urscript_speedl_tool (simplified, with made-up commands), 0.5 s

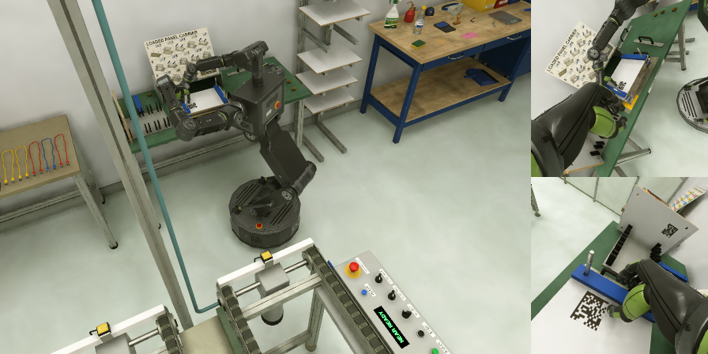R -539 1486 2040, 9 98 -18, -88 -1 -47, 52, tips 15 14 124, 21 79 125, 4 82 125, -13 79 122, -27 81 109. L -478 1275 1754, 0 100 0, -14 0 -99, 14, tips 16 -36 122, 21 -63 124, 4 -66 125, -12 -68 122, -28 -70 109. Base. Camera 2442, -1 73 68, 100 1 0

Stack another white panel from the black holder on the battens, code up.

right: speedl(in_tool([0.020, -0.018, -0.103, 0.00, 0.00, 0.00]), a=5)
right: rq_move(121)
right: set_thumb([0.000, 0.000, 0.000])
right: set_index([0.000, 0.000, 0.000])
right: set_middle([0.000, 0.000, 0.000])
right: set_ring([0.000, 0.000, 0.000])
right: set_little([0.000, 0.000, 0.000])
left: speedl(in_tool([-0.099, 0.070, 0.028, -0.07, 0.00, 0.07]), a=5)
left: rq_move(184)
left: set_thumb([0.000, 0.000, 0.000])
left: set_index([0.000, 0.000, 0.000])
left: set_middle([0.000, 0.000, 0.000])
left: set_ring([0.000, 0.000, 0.000])
left: set_little([0.000, 0.000, 0.000])
set_base([0.000, 0.000, 0.000])
